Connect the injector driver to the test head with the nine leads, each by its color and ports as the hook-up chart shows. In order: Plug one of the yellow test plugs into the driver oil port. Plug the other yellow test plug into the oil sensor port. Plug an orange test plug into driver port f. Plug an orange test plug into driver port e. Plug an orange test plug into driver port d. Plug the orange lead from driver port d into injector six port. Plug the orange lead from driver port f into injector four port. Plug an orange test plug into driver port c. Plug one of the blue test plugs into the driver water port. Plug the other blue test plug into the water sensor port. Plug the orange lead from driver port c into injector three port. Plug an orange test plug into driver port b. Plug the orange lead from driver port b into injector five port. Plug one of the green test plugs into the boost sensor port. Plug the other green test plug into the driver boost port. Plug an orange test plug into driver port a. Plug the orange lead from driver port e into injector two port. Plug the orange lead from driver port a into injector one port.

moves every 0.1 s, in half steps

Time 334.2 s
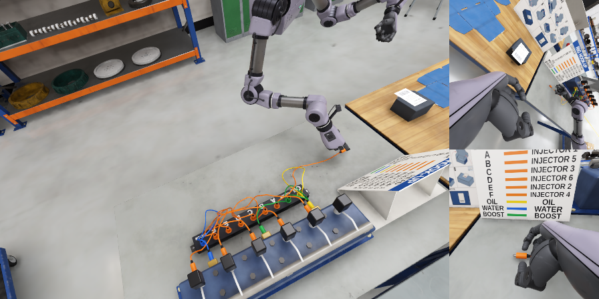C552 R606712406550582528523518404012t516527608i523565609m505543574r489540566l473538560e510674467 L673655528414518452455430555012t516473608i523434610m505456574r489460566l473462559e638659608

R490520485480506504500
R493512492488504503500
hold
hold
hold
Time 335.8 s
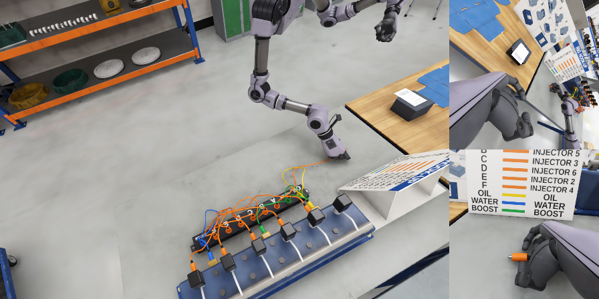C552 R609724402549586517520507402012t516527608i523565609m505543574r489540566l473538559e519677472 L673655528414518452455430555012t516473608i523434610m505456574r489460566l473462559e638659608

Rt500501500i500499500
Rt500504500i500495500
hold
Rt500504500i500495500
Ri500495500
Rt500502500i500495500
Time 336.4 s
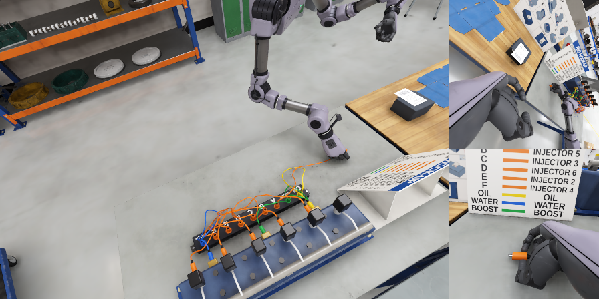C552 R609724402549586517520507402005t516531608i522559610m505543574r489540566l473538559e519677472 L673655528414518452455430555012t516473608i523434610m505456574r489460566l473462559e638659608

Rt500498500i500499500
Rt500507497i499492496m500500499r500500498l500500499
Rt502516493i499485491m500500497r500500497l500500497
Rt503522489i499481486r500500497
Ri498481487m500500497r500500497
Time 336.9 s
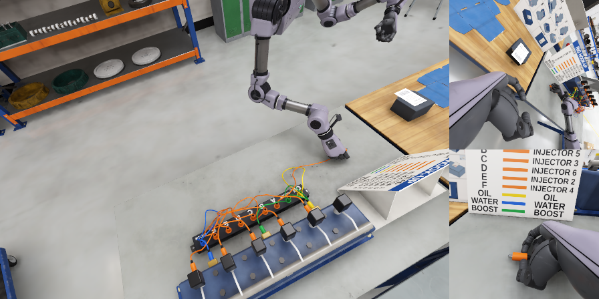C552 R609724402549586517520507402002t515532608i522555609m505543572r489540564l473538557e519677472 L673655528414518452455430555012t516473608i523434610m505456574r489460566l473462559e638659608

Rt504521489m500500497r500500497l500500498
Rt504521489m500500497r500500497l500500498
Rm500500497r500500497l500500498
Rt504520490i499482488m500500497r500501497l500500498
hold
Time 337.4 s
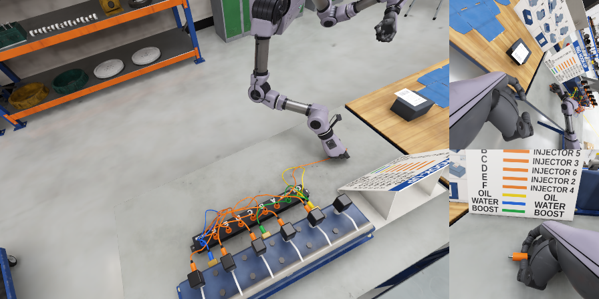C552 R610724402549585517520508402001t514533608i522555609m505543567r489540559l473538554e519677472 L673655528414518452455430555012t516473608i523434610m505456574r489460566l473462559e638659608

Rt504519491i499483489m500500497r500501498l500501498
R499500503t504518492i499484490m500500497r500501498l500501498
R497476503
R494446500m500501498r500501499l500501498
R483418485503506501500t503513494i499488493r500501499
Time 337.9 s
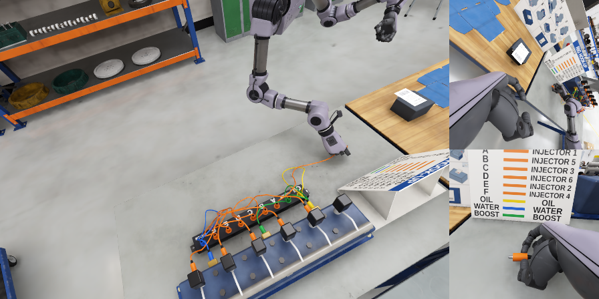C552 R609716402550585517520508402002t514533608i522555609m505544563r488542556l472539551e517676471 L673655528414518452455430555012t516473608i523434610m505456574r489460566l473462559e638659608

R472402468508512503500t503509496i499491495r500501499l500501499
R458408444517526504500t503510496i499490495m500501499r500501499l500501499
R445424423523538508500t503511495i499489494l500501500
R439438414525548509500t503512494
R436442412525556509500t504513494i499488493
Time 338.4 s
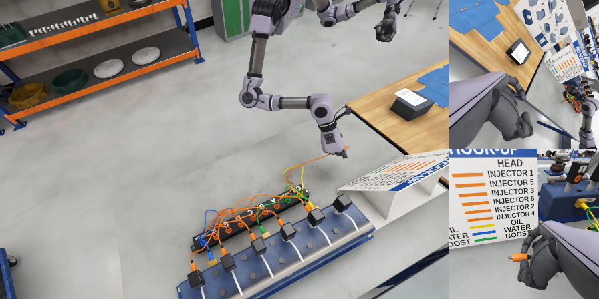C552 R596696384550585516487525404003t513533608i522555610m505545562r488543555l472540551e508666450 L673655528414518452455430555012t516473608i523434610m505456574r489460566l473462559e638659608

R432446413525562507500m500500501
R431448416522566506500
R429448416521572504500t503512494i499489493
R431450420519572503500
R429452421517574500500t503512495
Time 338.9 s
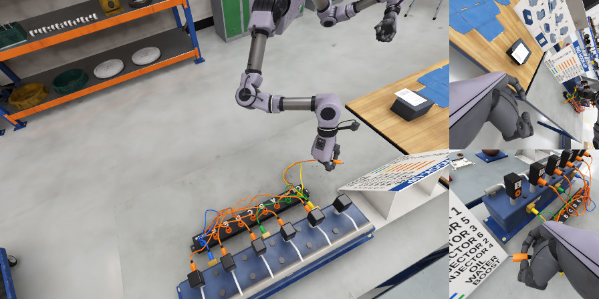C552 R577682362553585499434541437002t513533608i522555609m505545563r488543555l472540551e505649430 L673655528414518452455430555012t516473608i523434610m505456574r489460566l473462559e638659608

R431454425516576496500
R434458427512576493500t504512494
R441466429511574491500
R453484431509564490500
R471504438505546491500
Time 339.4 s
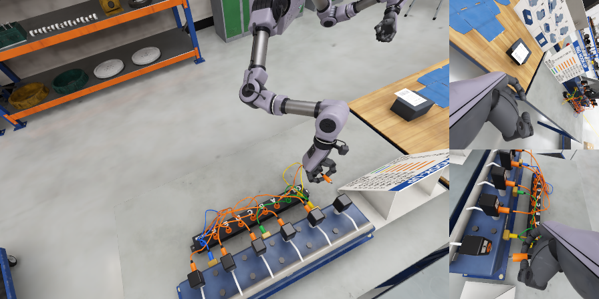C552 R563674343552582476415551489003t513533608i522555609m505545563r488543555l472540551e509638420 L673655528414518452455430555012t516473608i523434610m505456574r489460566l473462559e638659608

R492522458503524497500
R507530475500506500500t503513494i499488493
R513524488499496503500
R509514494t504513494
Rt504511495i499490494
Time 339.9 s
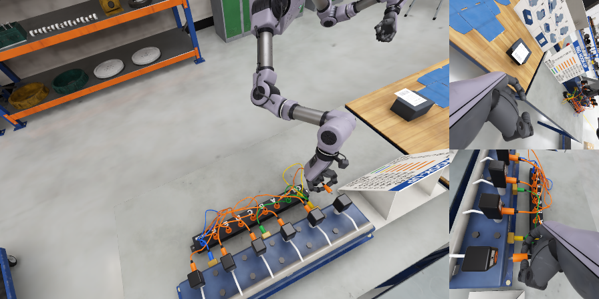C552 R563679336550582473415552498002t513533608i522555609m505545563r488543555l472540551e520641420 L673655528414518452455430555012t516473608i523434610m505456574r489460566l473462559e638659608

Rt503507497i499493496m500500499
R501500502498500501500t503506497i500494497
hold
R500500500
hold
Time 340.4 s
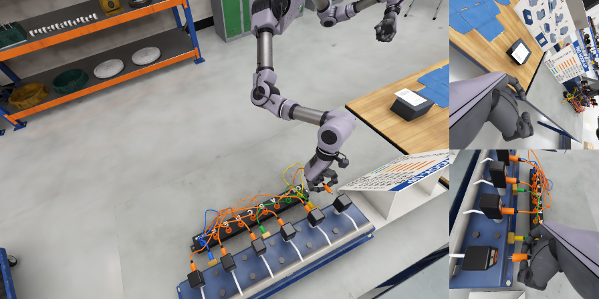C552 R563679336550582472414552498003t514532608i522555610m505545562r488543555l472540551e520642420 L673655528414518452455430555012t516473608i523434610m505456574r489460566l473462559e638659608

Rt502508497m500500501
hold
hold
R498500501
hold
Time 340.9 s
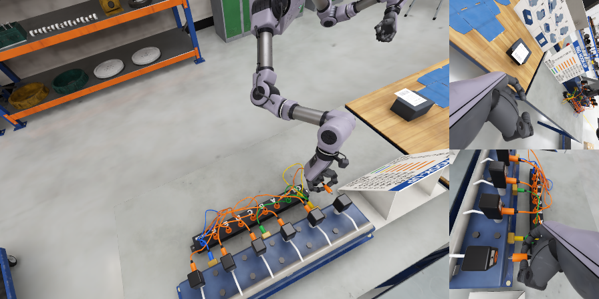C552 R563679336550582472414552498003t514532608i522555610m505545563r488543555l472540551e520642420 L673655528414518452455430555012t516473608i523434610m505456574r489460566l473462559e638659608

hold
hold
R503500490
R504498483500502500500
R510498481
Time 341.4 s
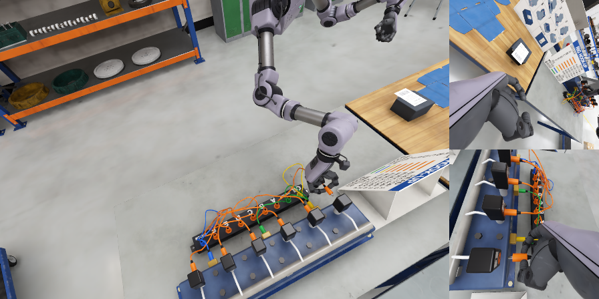C552 R564679334550582472414552498003t514532608i522555610m505545563r488543555l472540551e522642420 L673655528414518452455430555012t516473608i523434610m505456574r489460566l473462559e638659608

R508498484502502499500
R507500486503504501500
R506500487501504502500t502509497i499492496r500500501
R506500487503506501500t502511496i499490495
R506498487505510502500i499490494
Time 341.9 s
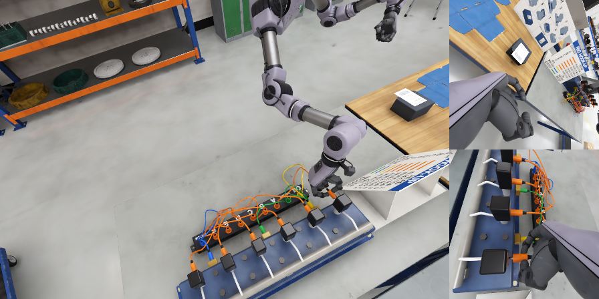C552 R565679330549583472414551503003t512533608i522555610m505545563r488543556l472540551e531640418 L673655528414518452455430555012t516473608i523434610m505456574r489460566l473462559e638659608

R507496486506514504500
R509494485506514504500t505513494i499488492
R511494485505514502500t506515493i499487491
R513496484503514503500t507516492i499485490
R513496484503510503500t508518491i499483488
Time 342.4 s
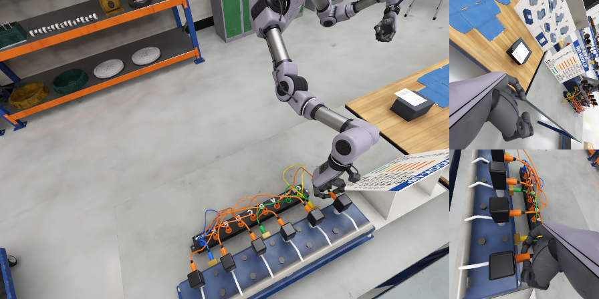C552 R566679328542586472414548517000t509535607i522555609m505545563r488543556l472540551e544634416 L672655529414518452455430555012t516473608i523434610m505456574r489460566l473462559e638659608

R513494484t510519491i499481487
Rt510519490i499480486
R507494491
hold
hold
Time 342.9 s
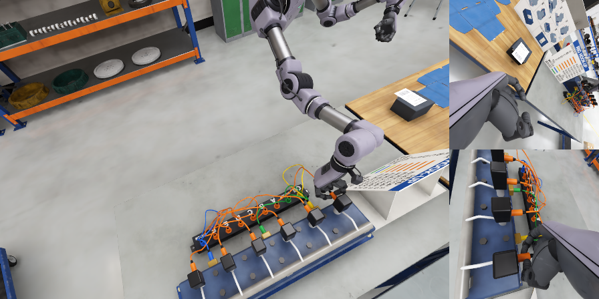C552 R567679328542587472414547518000t509536607i522555609m505545563r488543556l472540551e548631415 L672655528414518452455430555012t516473608i523434610m505456574r489460566l473462559e638659608

R500498496491486495500t505510496i499489494
R494502502484474493500t500499500i500499500
R493502505488478496500i500501500
hold
R502502504t500501499i500501500
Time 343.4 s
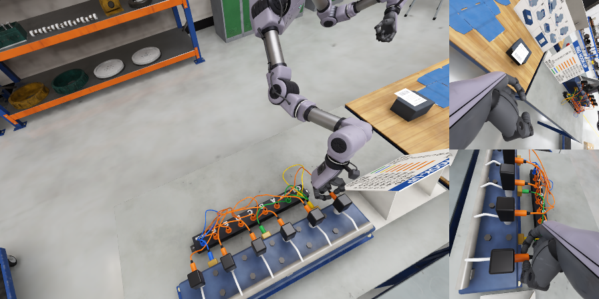C552 R566679328548583471414550503003t509533608i522557610m505545563r488543556l472540551e537638418 L673655528414518452455430555012t516473608i523434610m505456574r489460566l473462559e638659608

Rt500500499i500501500
Rt500496500i500505500
Rt503491501i501510499m500499505r500498504l500498504
Rt506492501m500500506r500497506l500499504
Rt505497501i500504500m500500506r500497507l500499504
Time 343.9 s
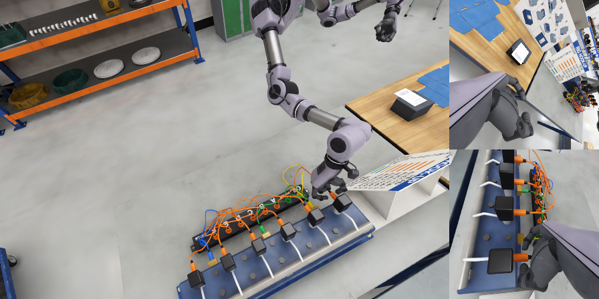C552 R566679328548583471414551503016t513525608i523566609m505545568r489541561l473539554e536638418 L673655528414518452455430555012t516473608i523434610m505456574r489460566l473462559e638659608

R493488499t503501500m500500506r500499505l500499504
R480466497m500499505r500500504l500499504
R475448508504494498500t501501500m500499504l500499504
R486442529509478496500
R512452556515458494500
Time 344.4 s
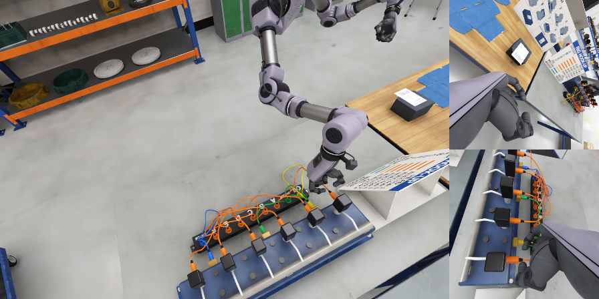C552 R563668333551583480415552496013t515527608i523566610m505544574r489540566l473538559e528636416 L673655528414518452455430555012t516473608i523434610m505456574r489460566l473462559e638659608

R545476574520442492500
R571492584521430489500
R580498586520426485500
R577502590518428482500t500497500i500504500
R574502591518432480500t500493500i501507500
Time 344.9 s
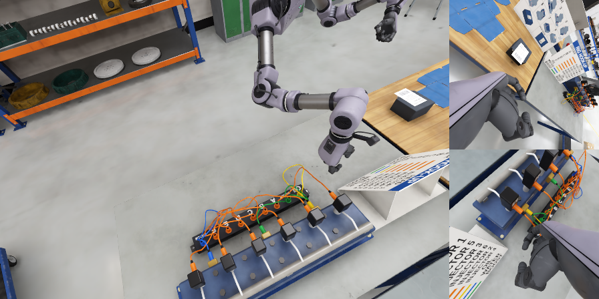C552 R581666357558577528435564459015t515526608i523568610m505544574r489540566l473538560e521637417 L673655528414518452455430555012t516473608i523434610m505456574r489460566l473462559e638659608

R572500594517434478500t500490501i501510500
R573498596515434474500t500489503i501511503
R570496597513436473500t500489507i501511508
R564496599513440473500t500489511i501510511
R563494602514444471500t500490512i501510512
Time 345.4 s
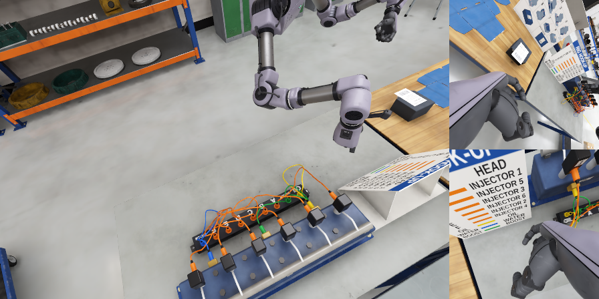C552 R598665384545559567481580443041t515509618i524585620m505544574r489540566l473538560e522642420 L673655528414518452455430555012t516473608i523434610m505456574r489460566l473462559e638659608

R560492605513444469500t500489509i501510508
R557488609514446466500t500490504i501509504
R555488609515448464500t500489501i501510501
R552486606515452462500t500491500i501510500
R550484612515454462500t501492499i501508499
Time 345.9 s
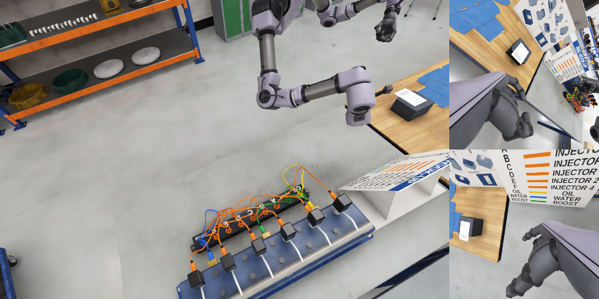C552 R612661414523539589532584455066t515492624i526602625m505544574r489540566l473538560e526649425 L673655528414518452455430555012t516473608i523434610m505456574r489460566l473462559e638659608

R545482611517458461500t500494499
R544482614519460458500
R538484605520466459500
R530484585517474467500
R521488558513482478500
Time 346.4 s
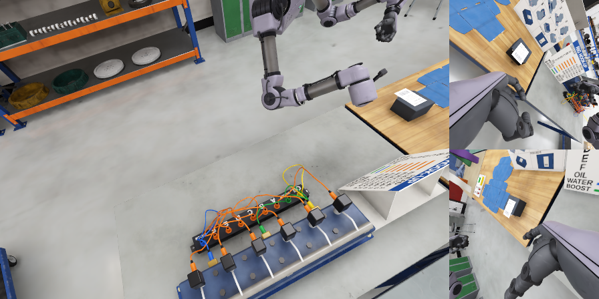C552 R620655440504520598568572483072t515488623i526605625m505544574r489540566l473538560e532658434 L673655528414518452455430555012t516473608i523434610m505456574r489460566l473462559e638659608

R511494526
hold
hold
hold
hold
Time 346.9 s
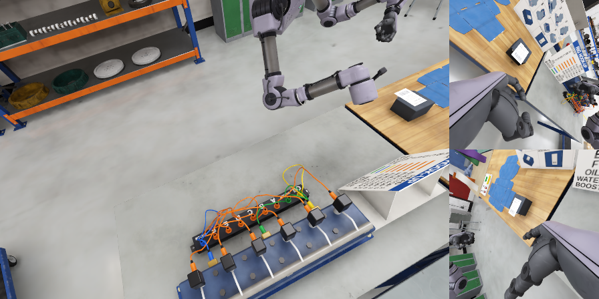C552 R621655442502518598569571485072t515488623i526605625m505544574r489540566l473538560e534659436 L673655528414518452455430555012t516473608i523434610m505456574r489460566l473462559e638659608

hold
R500500500
hold
hold
hold
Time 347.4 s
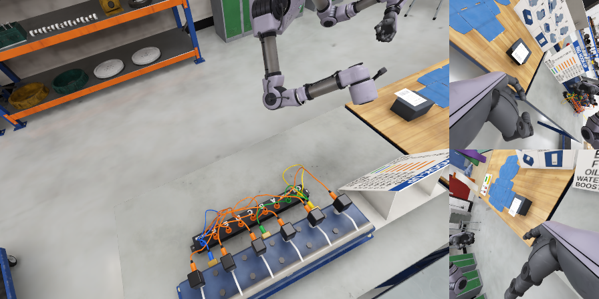C552 R621655442503518598569571485072t515488623i526605625m505544574r489540566l473538560e534659436 L673655528414518452455430555012t516473608i523434610m505456574r489460566l473462559e638659608

done
